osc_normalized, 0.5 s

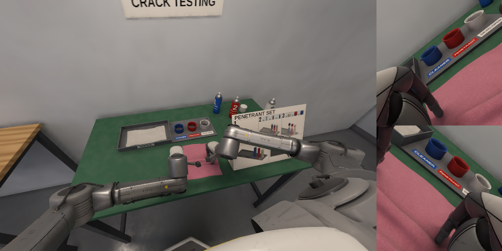R 477 -305 17, -5 0 -100, 99 -11 -5, 12, tips 15 31 134, 17 70 135, 7 47 80, -11 44 71. L 531 -142 20, 15 -3 -99, -97 20 -15, 16, tips 15 -28 134, 16 -72 136, 7 -47 80, -11 -43 71. Base. Head -22 44. Camera 131 -33 684, 67 -27 -70, -37 -93 0

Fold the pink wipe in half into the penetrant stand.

[-0.034, 0.003, -0.001, -0.001, 0.023, 0.001, 0.76, 0.000, 0.000, 0.000, 0.000, 0.000, 0.000, 0.000, 0.000, 0.000, 0.000, 0.000, 0.000, 0.002, 0.009, 0.011, 0.011, 0.072, 0.001, 0.41, -0.003, 0.008, 0.001, 0.003, -0.012, 0.000, 0.000, 0.000, 0.000, 0.000, 0.000, 0.000, 0.000, 0.000, 0.000, 0.000, 0.000]
